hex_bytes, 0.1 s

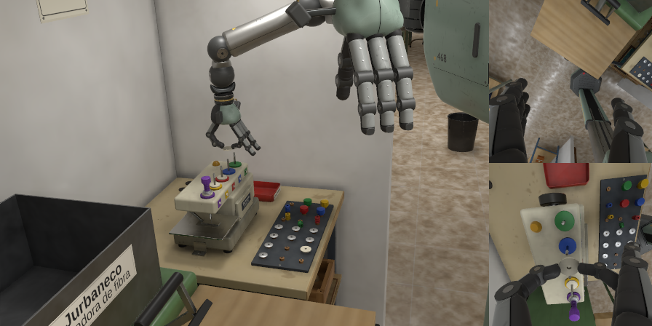R -87 546 1483, 1 100 0, 94 -1 -35, 23, tips 0 -23 129, 23 88 140, 0 18 131, -23 88 140. L 138 180 624, 0 100 0, -16 0 99, 126, tips 0 76 145, 23 -74 147, 0 -74 147, -23 -74 147. Base. Camera 803, -3 37 93, 100 7 0

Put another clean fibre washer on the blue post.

80C7F1802800800800EF08008008008008008008008008008008008007FB8007FF800800800000800800800800800800800800800800800800800800800
